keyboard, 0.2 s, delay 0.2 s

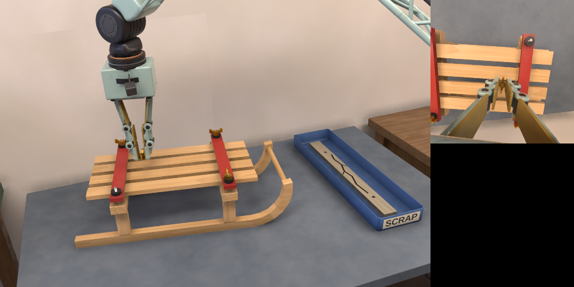R -227 551 1019, 0 100 1, -100 0 -5, 17. Base. Camera 764, -3 47 88, 100 5 0

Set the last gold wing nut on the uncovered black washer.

> a14 f1 s35 q16 x17
